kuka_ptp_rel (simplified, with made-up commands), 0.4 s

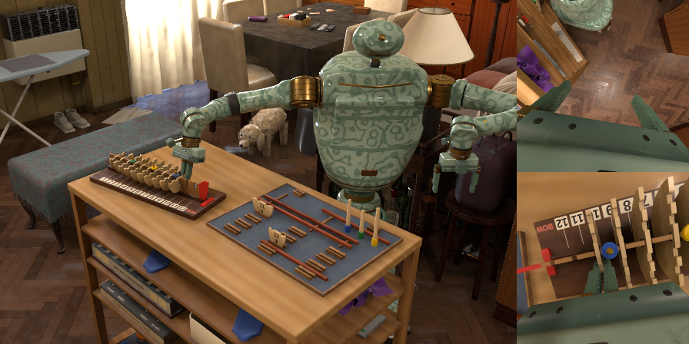R joints 130 127 -111 106 -142 100 -16, 248 -660 67, 25 -17 -95, -56 -83 0, 6. L joints 98 60 -93 132 121 -106 105, 371 235 95, 0 0 -100, 0 100 0, 110. Torso joints 303. Base. Camera 1999 -391 1016, -88 -1 -47, 0 100 -1

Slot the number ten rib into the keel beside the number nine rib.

R: PTP_REL {A1 -0.17, A2 -0.20, A3 0.42, A4 -0.15, A5 0.27, A6 0.35, A7 -0.22}
R: GRIP(16.5)
L: PTP_REL {A1 -0.06, A2 0.20, A3 0.03, A4 0.08, A5 -0.07, A6 0.06, A7 -0.14}
